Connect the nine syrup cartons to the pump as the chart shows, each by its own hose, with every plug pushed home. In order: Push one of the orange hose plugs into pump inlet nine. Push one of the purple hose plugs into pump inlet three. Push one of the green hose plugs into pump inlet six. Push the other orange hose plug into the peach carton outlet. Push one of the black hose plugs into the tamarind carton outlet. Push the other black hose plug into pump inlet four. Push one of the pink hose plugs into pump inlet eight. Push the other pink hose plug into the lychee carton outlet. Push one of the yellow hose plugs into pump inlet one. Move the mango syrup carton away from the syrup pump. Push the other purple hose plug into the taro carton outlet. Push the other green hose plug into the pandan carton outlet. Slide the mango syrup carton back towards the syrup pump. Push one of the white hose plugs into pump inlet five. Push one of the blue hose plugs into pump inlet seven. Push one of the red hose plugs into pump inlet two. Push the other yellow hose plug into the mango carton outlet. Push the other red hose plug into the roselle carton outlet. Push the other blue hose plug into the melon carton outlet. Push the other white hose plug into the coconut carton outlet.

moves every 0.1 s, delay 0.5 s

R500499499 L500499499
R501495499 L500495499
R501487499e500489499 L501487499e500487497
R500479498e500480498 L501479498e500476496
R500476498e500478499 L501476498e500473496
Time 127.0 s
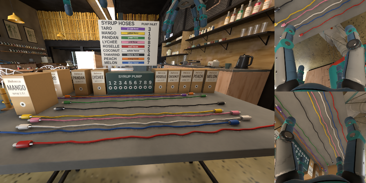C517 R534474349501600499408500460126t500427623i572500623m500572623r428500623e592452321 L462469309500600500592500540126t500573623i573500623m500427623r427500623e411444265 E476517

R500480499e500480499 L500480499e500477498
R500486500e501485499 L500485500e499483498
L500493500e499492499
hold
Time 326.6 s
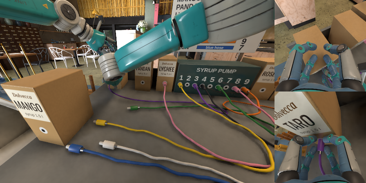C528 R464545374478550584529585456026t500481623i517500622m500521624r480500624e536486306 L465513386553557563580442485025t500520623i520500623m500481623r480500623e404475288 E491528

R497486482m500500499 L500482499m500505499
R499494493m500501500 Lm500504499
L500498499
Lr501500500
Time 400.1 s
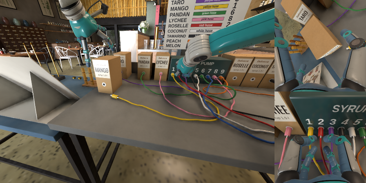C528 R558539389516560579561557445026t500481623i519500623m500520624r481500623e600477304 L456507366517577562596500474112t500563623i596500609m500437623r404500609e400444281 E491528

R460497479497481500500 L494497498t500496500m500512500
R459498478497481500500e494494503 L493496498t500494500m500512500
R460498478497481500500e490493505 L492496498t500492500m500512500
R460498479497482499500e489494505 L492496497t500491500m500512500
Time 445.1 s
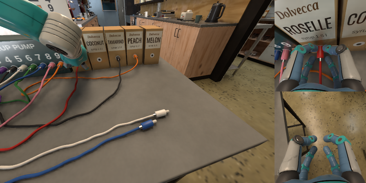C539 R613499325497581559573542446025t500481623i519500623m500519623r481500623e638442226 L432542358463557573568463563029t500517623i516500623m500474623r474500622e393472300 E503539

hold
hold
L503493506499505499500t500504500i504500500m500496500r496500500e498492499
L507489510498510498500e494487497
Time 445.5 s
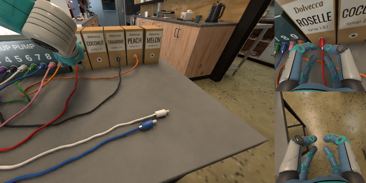C539 R613499325497581559573542446025t500481623i519500623m500519623r481500623e638442226 L434537349463557574568463563025t500519623i519500623m500480623r479500623e392470299 E503539

L514490501498514497500e492487496
L522493488497517497500
L527495478497518497500
L529496471497518496500
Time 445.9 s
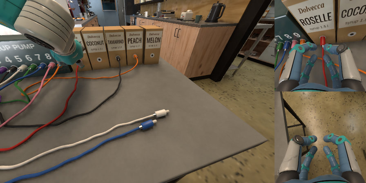C539 R613499325497581559573542446025t500481623i519500623m500519623r481500623e638442226 L435536348462557573568463563024t500519623i519500623m500481623r481500623e392469299 E503539

L529498468497518496500
L529498468496518497500
L530498467496518498500e503496502
L529498467496518498500
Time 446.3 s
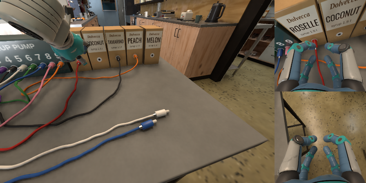C539 R613499325497581559573542446025t500481623i519500623m500519623r481500623e638442226 L441532348480560577578463550032t500523623i523500623m500477623r477500623e389464298 E503539

L528499467496518498500
L527499467496518498500
L528498466495518499500e508497505
L528498466495518499500e511497505
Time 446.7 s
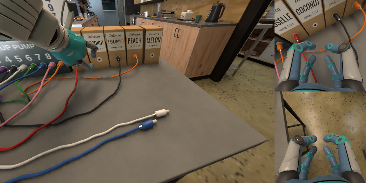C539 R613499325497581559573542446025t500481623i519500623m500519623r481500623e638442226 L456532333507565575588460527032t500523623i523500623m500477623r477500623e388463297 E503539

L527499466496518499500e511498506
L526501466496518499500e511502506
L524504466495518499500e514504505
L523507466495518499500e513504506
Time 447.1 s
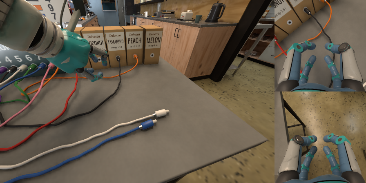C539 R613499325497581559573542446025t500481623i519500623m500519623r481500623e638442226 L467532320526569568591459507032t500523623i523500623m500477623r477500623e390464298 E503539

L520512466495518500500
L517516467495517501500
L514515472496515500500
L510512478497512500500
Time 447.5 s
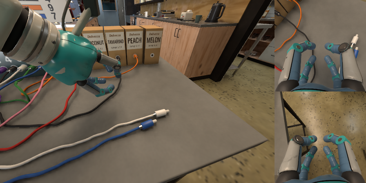C539 R613499325497581559573542446025t500481623i519500623m500519623r481500623e638441226 L481533303545573552589457482032t500523623i523500623m500477623r477500623e397464301 E503539

L505507487498507500500
L502501496
L500498500500500500500
L500498500
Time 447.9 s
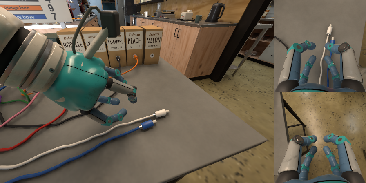C539 R613499325497581559573542446025t500481623i519500623m500519623r481500623e638442226 L490539288556576532582455463032t500523623i523500623m500477623r477500623e403469303 E503539

hold
L502499500
L509503503
L516508507
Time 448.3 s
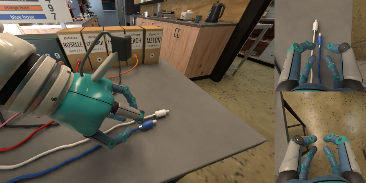C539 R613499325497581559573542446025t500481623i519500623m500519623r481500623e638442226 L492542284559577526578454457032t500523623i523500623m500477623r477500623e404471304 E503539

L519511509
L518511508
L512510505
L506510502
L502510500
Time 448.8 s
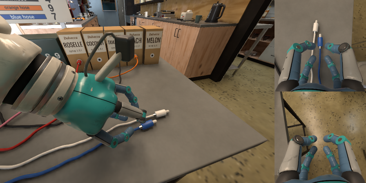C539 R613499325497581559573542446025t500481623i519500623m500519623r481500623e638442226 L494543285559577526578454457032t500523623i523500623m500477623r477500623e405472304 E503539

L500509499
L499505499
hold
hold
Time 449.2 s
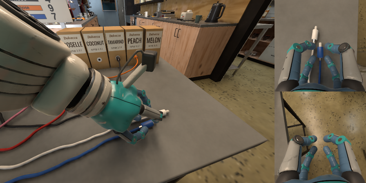C539 R613499325497581559573542446025t500481623i519500623m500519623r481500623e638442226 L501549288559577526578454457032t500523623i523500623m500477623r477500623e412477305 E503539

hold
Lt500495500i496500500m500502501r504500500
hold
Lt500495500i496500500m500502501r504500500
